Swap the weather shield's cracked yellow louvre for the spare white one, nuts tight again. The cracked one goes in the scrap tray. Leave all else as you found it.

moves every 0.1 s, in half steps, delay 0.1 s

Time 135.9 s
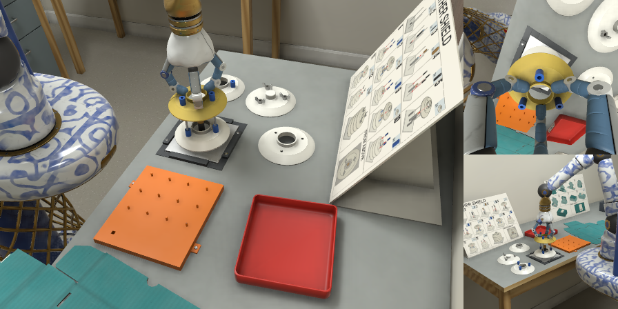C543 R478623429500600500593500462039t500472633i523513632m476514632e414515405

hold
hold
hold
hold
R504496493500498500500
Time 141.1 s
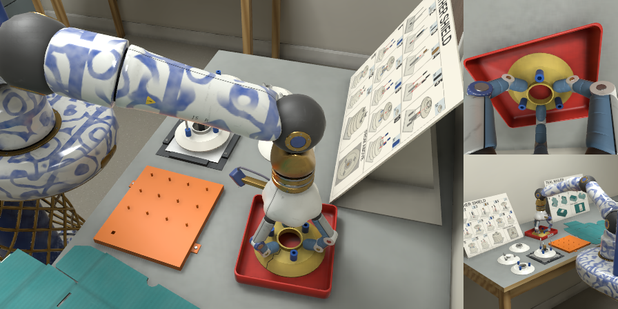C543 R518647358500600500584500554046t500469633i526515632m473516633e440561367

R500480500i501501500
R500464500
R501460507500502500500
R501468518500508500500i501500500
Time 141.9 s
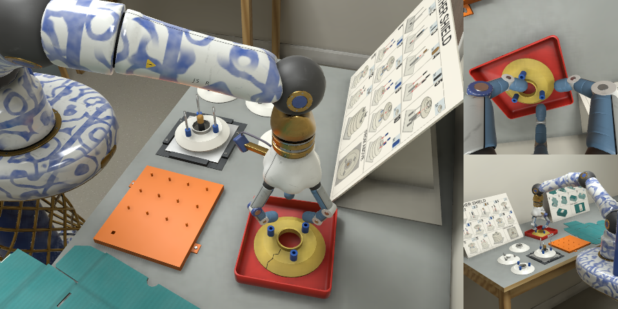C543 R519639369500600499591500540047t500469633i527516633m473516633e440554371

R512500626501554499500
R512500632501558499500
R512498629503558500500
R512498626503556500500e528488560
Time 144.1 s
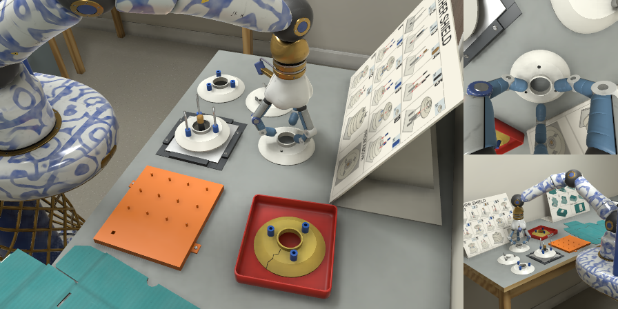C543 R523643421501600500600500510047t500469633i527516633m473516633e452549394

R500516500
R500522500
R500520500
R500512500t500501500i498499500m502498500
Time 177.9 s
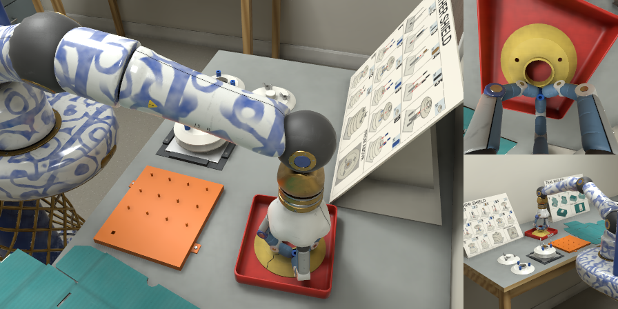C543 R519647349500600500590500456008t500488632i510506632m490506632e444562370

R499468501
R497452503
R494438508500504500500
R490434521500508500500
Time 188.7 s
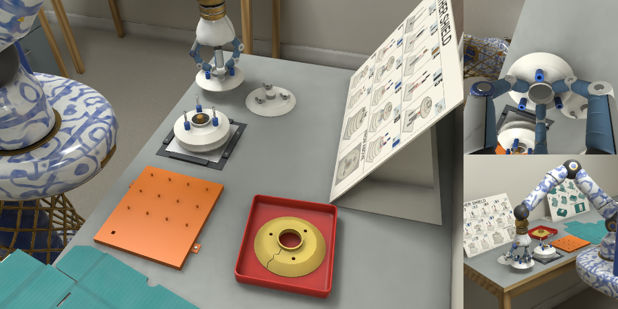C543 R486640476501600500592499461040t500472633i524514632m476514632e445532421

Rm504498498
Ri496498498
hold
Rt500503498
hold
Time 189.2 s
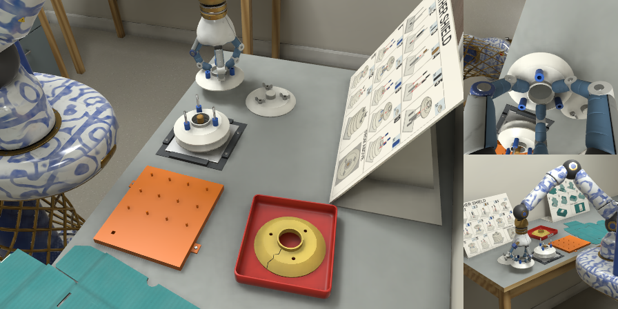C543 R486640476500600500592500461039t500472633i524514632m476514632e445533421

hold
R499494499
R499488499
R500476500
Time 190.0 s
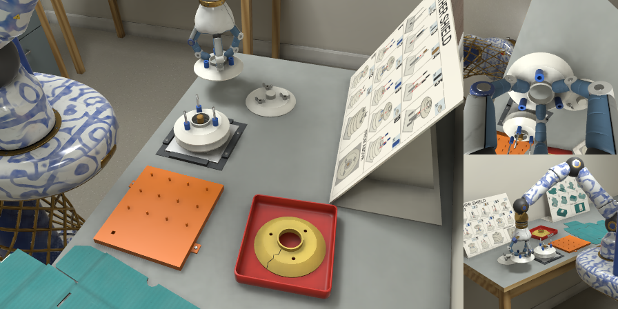C543 R486631476500600500592500461039t500472632i524514632m476514632e442530420

R496456482500500500500t500503499i495498498
R493468465
R489482446e469482469
R488492425e463480460
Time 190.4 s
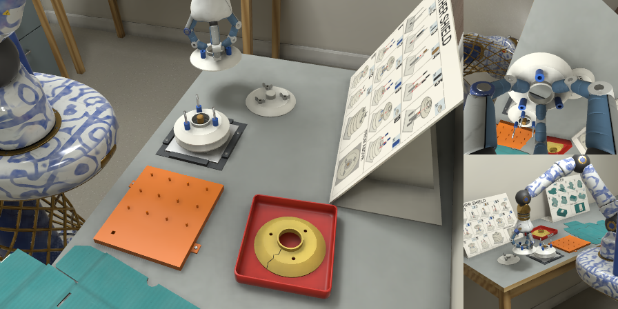C543 R485623470500600500592500462039t500472632i523514632m476514632e436525418

R484496407e455476457
R479498397e448476459
R479500394e446478463
R482500399e451482470
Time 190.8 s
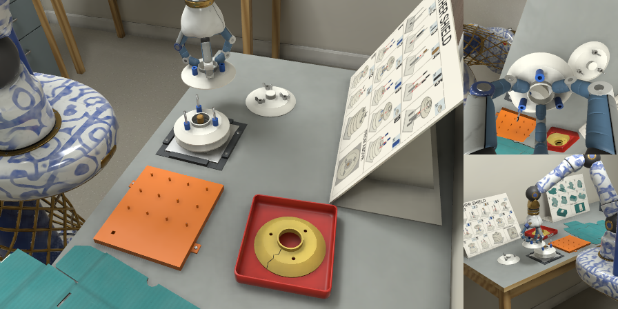C543 R482622450500600501592500461039t500472632i523514632m476514632e426520409

R483500409e458486477
R486502426e469490483
R489504446e479494487
R493504467
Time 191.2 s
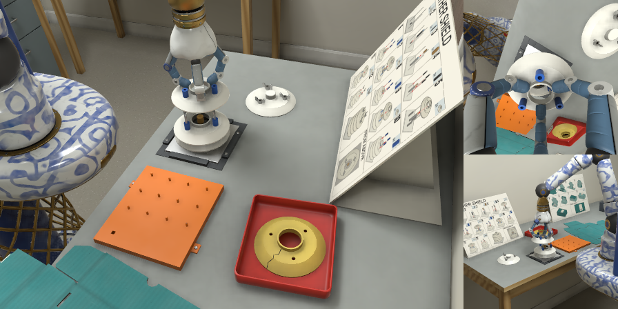C543 R478622433500600501592500461039t500472632i523514632m476514632e416516403

R497502483
R499500493
hold
hold
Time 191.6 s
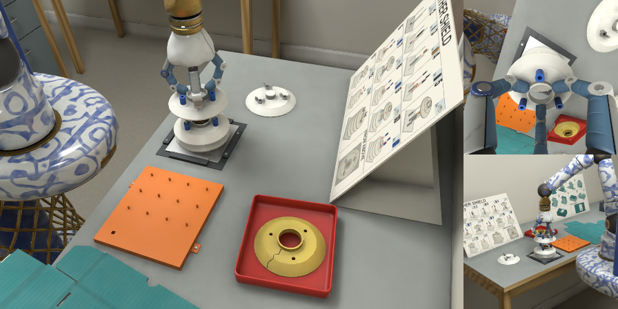C543 R478623429500600500592500461039t500472632i523514632m476514632e415516402

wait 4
R500506500
R499512501500500497500
R499516501
R499516501
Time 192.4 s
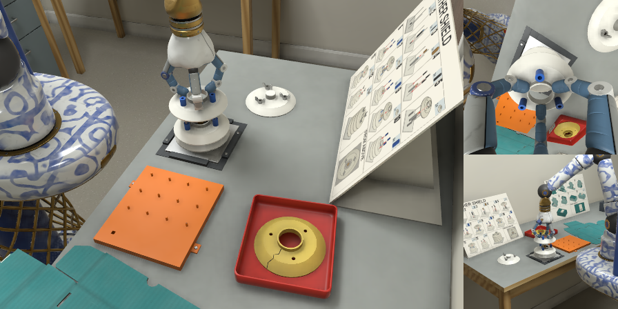C543 R478624429501600500592499461039t500472632i523514632m476514632e415516402

R500514500
R501512499
R500512500
R500516500
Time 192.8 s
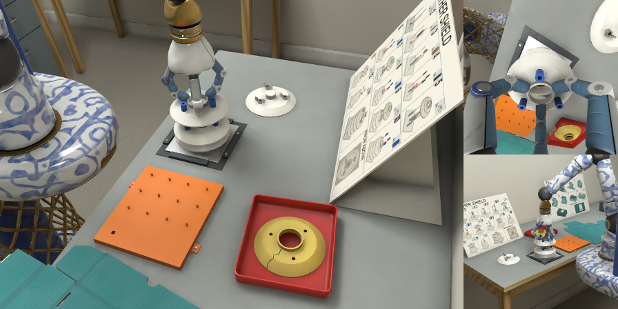C543 R478628429501600500592499461039t500472632i523514632m476514632e417517402

R500522500
R500526500
R499522501
R500518500i498498499m503499500
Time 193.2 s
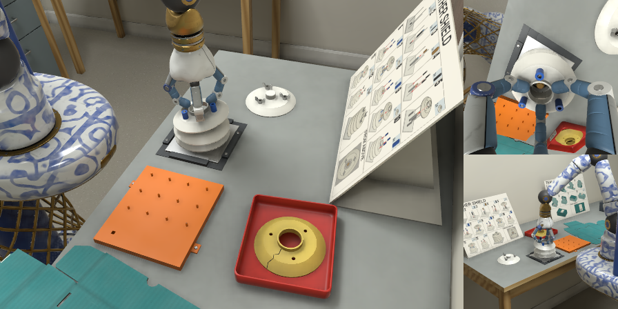C543 R478632429501600500592499461038t500473632i522514632m476514632e420519401

R500512500t500502499
Ri498497499m504498499
R501506499t500502501i497496498m505497498
Ri496496498m505497497
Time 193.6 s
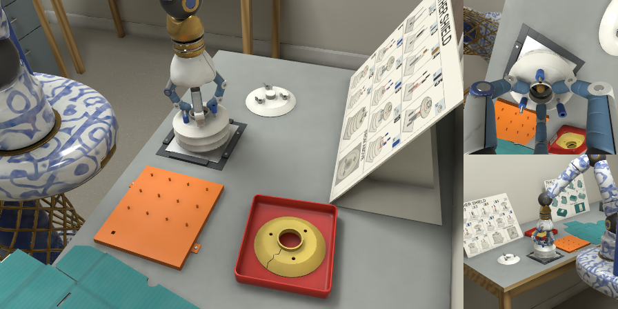C543 R478634429501600500592499461039t500473630i523515632m476515633e421519401

hold
R500506500
Rt500502501i497497498m504497498
Rt500501500i499499499m501499499
Rt500500499i501500500m499500500
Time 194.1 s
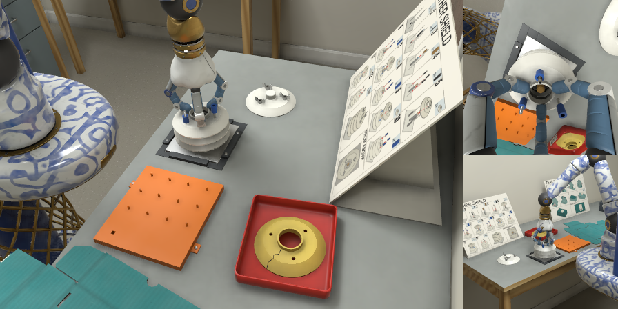C543 R478635429501600500592499461039t500473631i523514632m476515632e422520400

Rt500499499i501501500m499501500
Rt500497500i502501500m499501500
Ri502501500m498501500
hold
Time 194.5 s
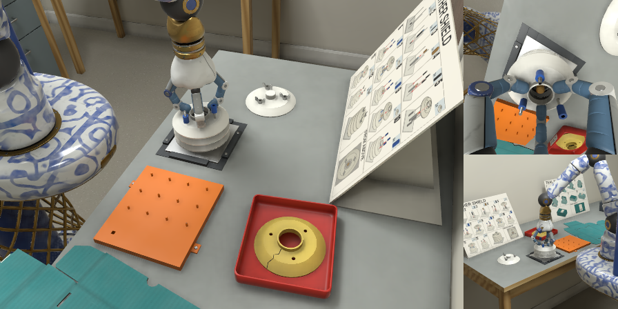C543 R478635429501600500592499461042t500472630i524516632m475516632e422520400

Rm498501501
R500498500i502500501
R500494500
R500488500i501500500
R500476500t500500501i501500500
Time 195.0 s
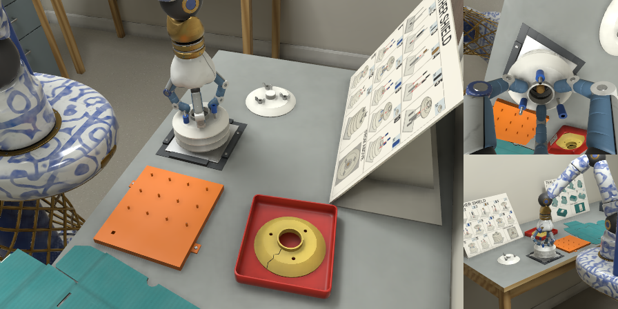C543 R478635429501600500592499461046t500470630i526516633m473517633e421519401

R500462500t500499502m500499500
R499452499e469486503
R500452500501502501500t500501501i498498500m502498500
R504464499501510501500t500507500i493495500m507496500
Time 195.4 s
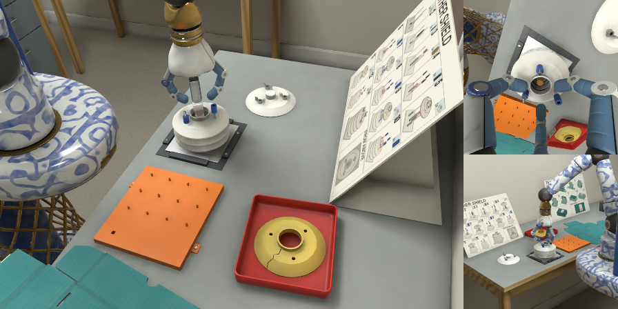C543 R478627429502600500592499461046t500469632i527516633m473516633e416517402

R508476497500524500500t500510500i490494500m510494500
R513490493500548500500t500511500i490494500m510494500
R517496492501568501500t500502499i498499498m502498498
R524500490501584501500t500498500i499499500m501499500
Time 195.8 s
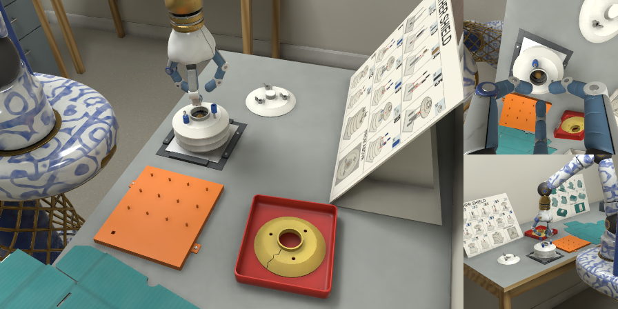C543 R479622429501600500583499444026t500479632i518510633m482511633e414515404

R528500489500590500500t500501500i498499500m502499500
R521500490500582500500t500503501
R514500494500568500500t500505500e510504504
R510502496500544500500t500502499i496498498m504498498
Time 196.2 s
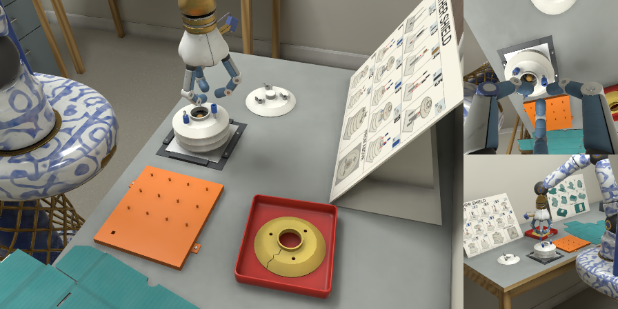C543 R484622427500600500535500406022t500480632i516509632m484509632e418516407

R506506497500522500500t500501500i499500500m501500500
R501506499499508499500t500501500i497499499m503498499
R500502500499502499500t500505498i494497497m506496497
Rt500500501i501500501m499500501
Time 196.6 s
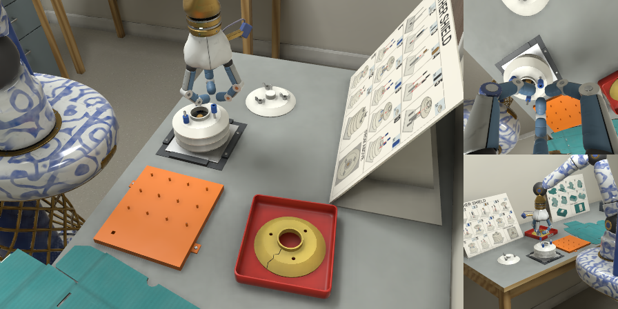C543 R486623426500600500514500401017t500483632i513508632m486508632e419517407

Rt500499501m497502502
Ri504502502
hold
hold
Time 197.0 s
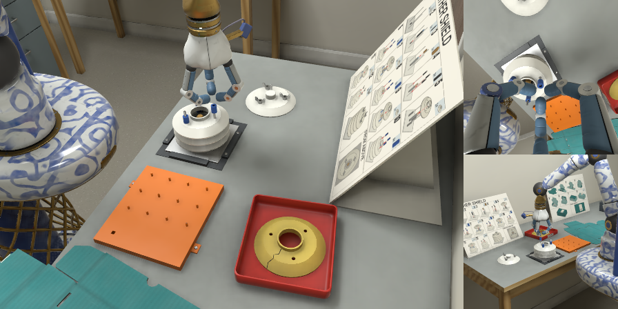C543 R486623426500600500514500401016t500483633i514508632m486508632e419517407

R499506499
R499512499
R500524500
R501534501
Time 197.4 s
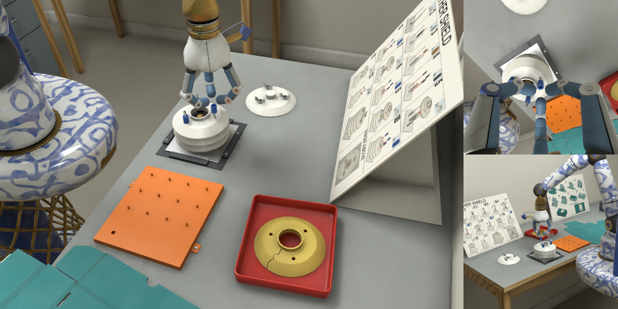C543 R486624426500600500514500401018t500483633i514508632m486509633e420517407

R500530500
R500518500t500503500i498499500m503498500
Rt500505500i496498500m504497500
Rt500505500i496498500m505497500
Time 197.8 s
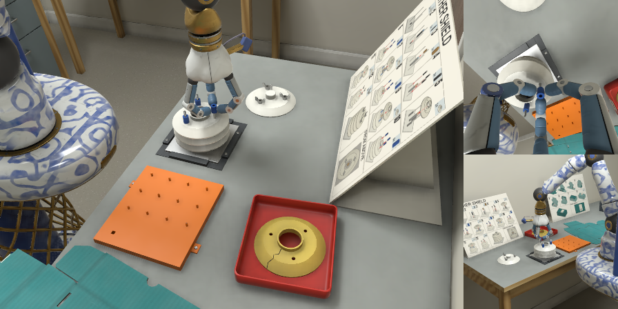C543 R486630426500600500514500401015t500485633i514508632m487508633e423519406

Rt500505500i496498500m505497500
Rt500499500i496497500m501500500
R500500500t500501498i498498498m503498497
Rt500503497i496497496m505497495
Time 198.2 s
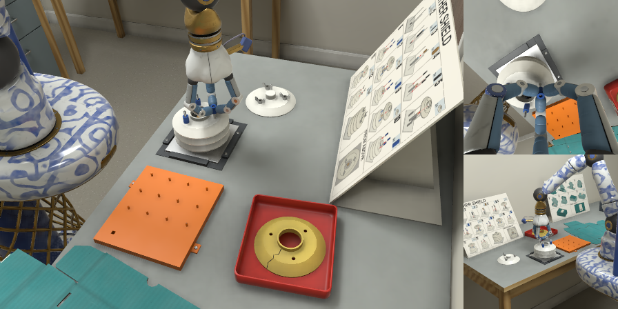C543 R486630426500600500514500401009t500487633i511506634m489506634e423519406

Ri497499497m504498497
Rt500502499i498500498m503499498
R500502500
Ri498499498m502498498
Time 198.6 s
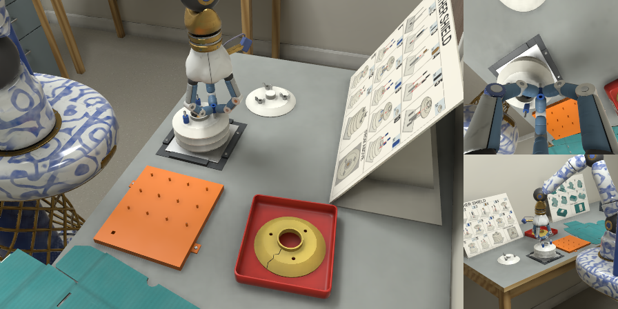C543 R486630426500600500514500401008t500488632i511506632m490506632e423519406

R500506500t500502499
R500508500
R500510500m503498498
R500510500
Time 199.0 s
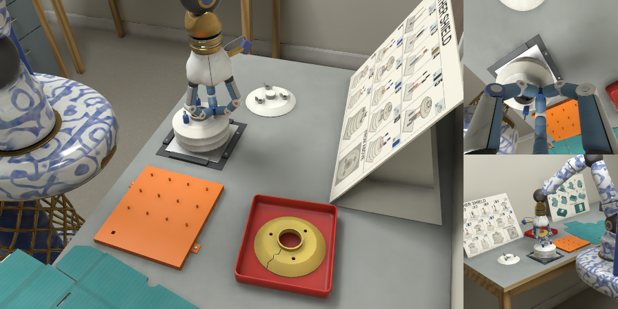C543 R486632426500600500514500401008t500488632i511506632m490506632e424519405

R500510500
R500510500i497498499
R500508500t500503498
Rt500502499i498499499
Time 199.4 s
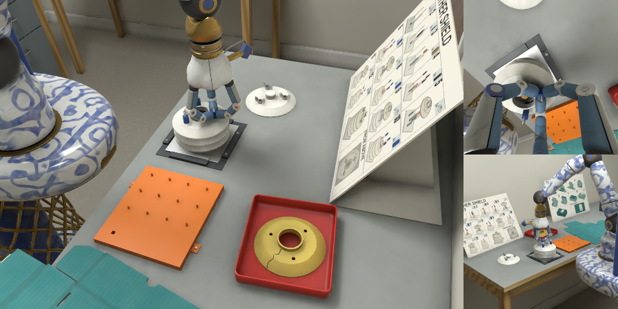C543 R486634426500600500514500401008t500488632i510506632m490506632e425520405

Rt500501500i499500500m501499500
R499500499t500499500i501500499m499500500
Rt500498500i501501500m499501500
Ri502501499m498501499
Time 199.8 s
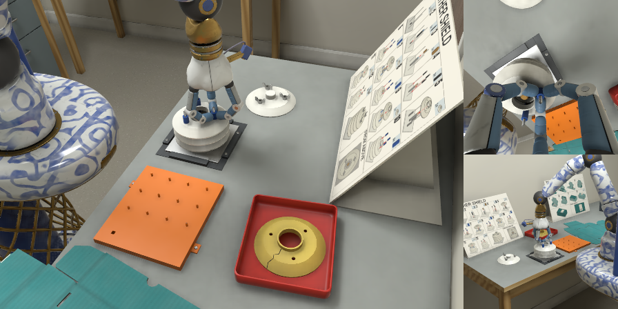C543 R486634426500600500514500401010t500487633i511506632m489506633e425520405

Rt500497500i502502500m498501500
Ri502501500m497502500
Rt500498500
hold
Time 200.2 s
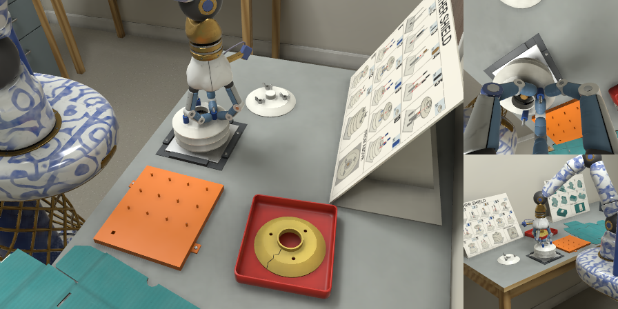C543 R486634426500600500514500401016t500484633i513508632m486508632e425520405

Ri501501500
Ri501501501
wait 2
R500492500
R500484500
R500464500
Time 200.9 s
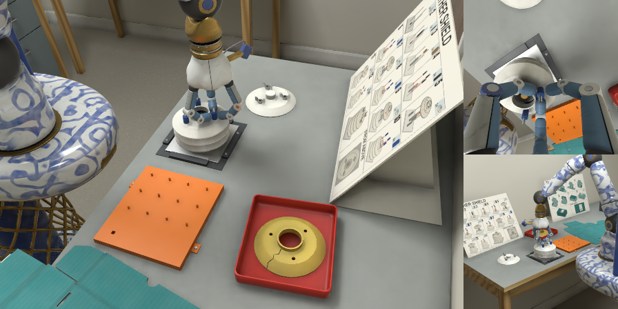C543 R486633426500600500514500401018t500483632i514509633m485508632e425520405

R500450500
R500456500
R501470501t500497500i502501500m498501500
R508486509501492501500t500493500i506503500m494503500
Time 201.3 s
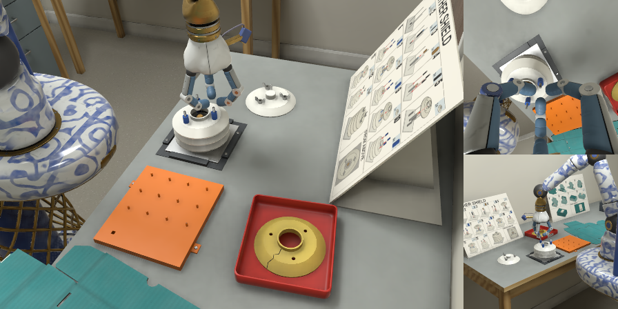C543 R486625426501600500514500401018t500483632i515509633m485508632e420517407

R515494518500482500500
R532500536499464501500e537520489
R548500554499448501500e557532489
R566500572500434500500e572544496
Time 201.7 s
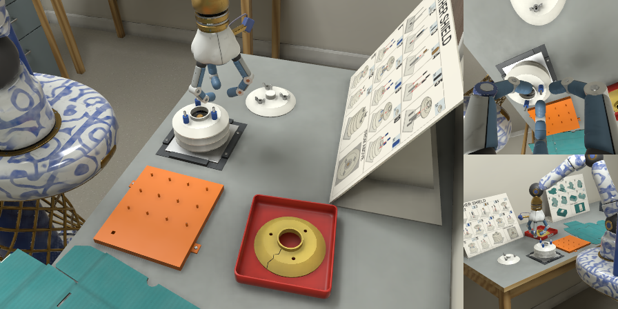C543 R491623432500600500533500406031t500477632i520512633m480511632e423519406

R577500587500426500500
R582500591500422500500
R580502590501426499500
R565510574501438499500
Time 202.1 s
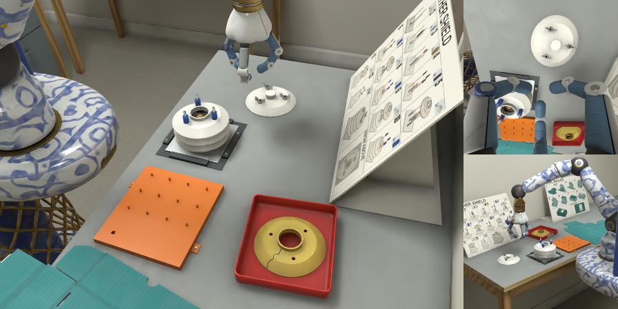C543 R507623450499600500577501436031t500476632i520512633m479511632e441530408

R551522557500452497500
R531542534500468497500
R515558518500482497500e530536504
R506562506
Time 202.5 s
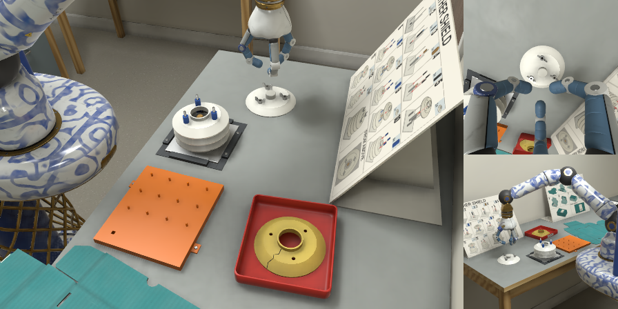C543 R516630460499600500593501463031t500476632i520512633m479511632e453542414

R501556501
R500536500501500499500
R499518499
R500506497
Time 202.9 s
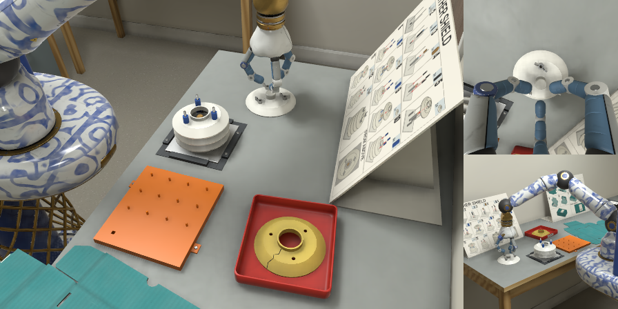C543 R517640461500600500594500465031t500476632i520512633m479511632e456547414

R500502500
hold
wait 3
R500502497
R500508497
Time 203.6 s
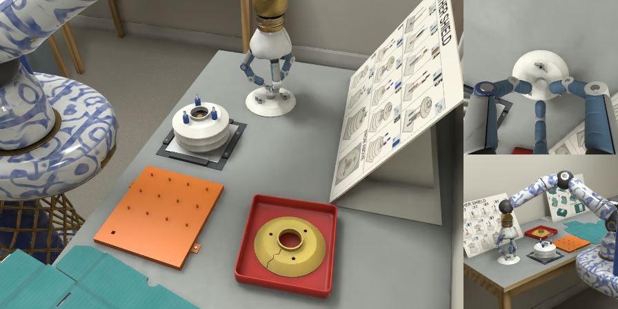C543 R516641461500600500594500465031t500476632i520512633m479511632e457547414

R501516499
R500522500
R500526500
R499526499
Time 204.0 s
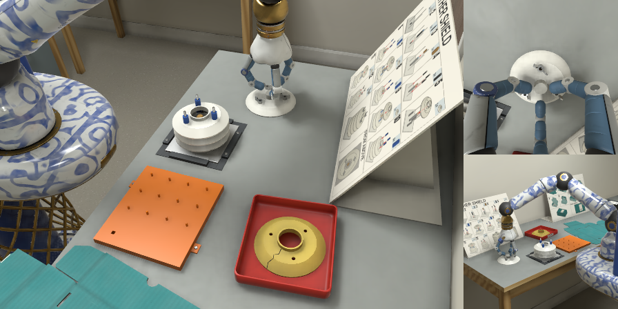C543 R517644460500600500594500465031t500476632i520512633m479511632e457549414

R500518500
R500510500t500504500i497498500m503499500
R500504500t500506500i495497500m504498500
Rm504498500
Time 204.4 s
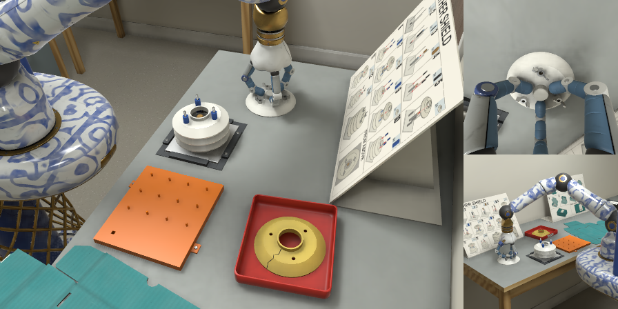C543 R517648460500600500594500465028t500478633i519511633m481511632e458551415

Rt500504500i495497500m504498500
Rt500498500i500500499m504498500
Rt500499499i498499498m501499499
R500500500t500502498i495497496m504498497
Rt500502499i496498498m502499498
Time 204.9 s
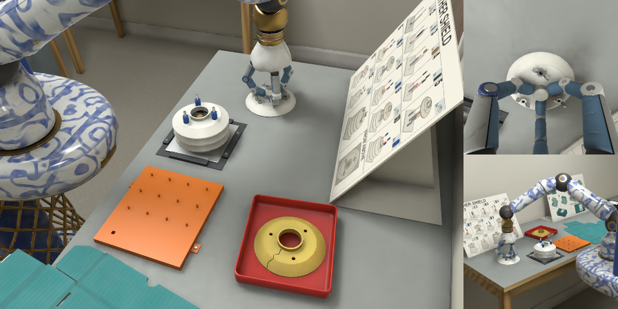C543 R517648460500600500594500465022t500480633i517509633m484509633e458551415

hold
R500496500
R500490500
R500478500
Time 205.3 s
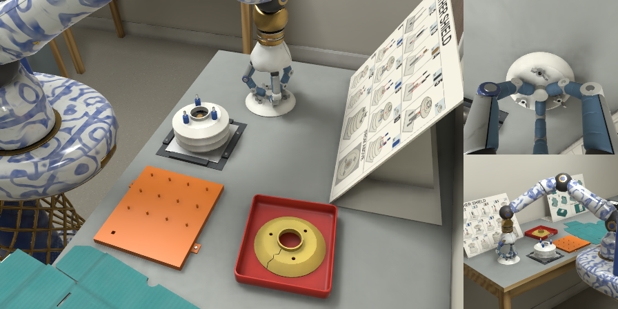C543 R517648460500600500594500465021t500481632i516509632m484509632e458551415

R500468500
R499466499
R499468499
R500478500
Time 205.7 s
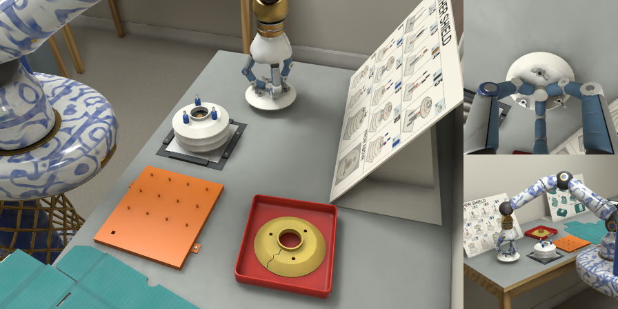C543 R517642460500600500594500465021t500481632i516509632m484509632e457548414

R500488500
hold
hold
hold
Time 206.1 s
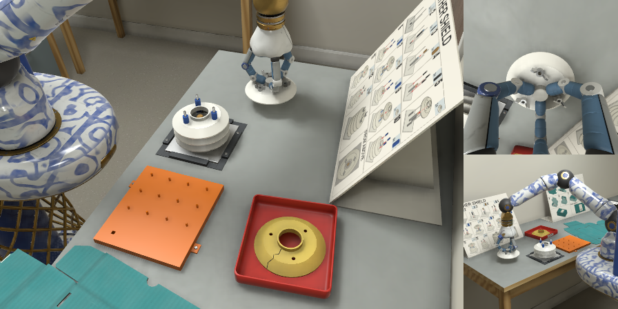C543 R517639460500600500594500465021t500481632i516509632m484509632e456546415

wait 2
R500494500
R500488500
R500476500e494496494
R499464499
R493454496500502500500
